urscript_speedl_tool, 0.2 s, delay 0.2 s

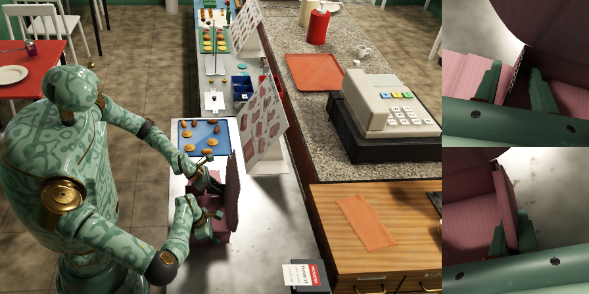R 18 1200 875, 48 87 3, 7 0 -100, 9. L 26 1179 1105, 69 72 10, 16 -2 -99, 36. Base. Camera 2045, 2 66 76, 100 -3 0

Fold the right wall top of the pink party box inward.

speedl(in_tool([0.000, 0.000, 0.000, 0.03, -0.02, 0.01]), a=5) # right
rq_move(199) # right
speedl(in_tool([0.015, -0.008, -0.128, -0.21, -0.41, 0.14]), a=5) # left
rq_move(171) # left
set_base([0.000, 0.000, 0.00])
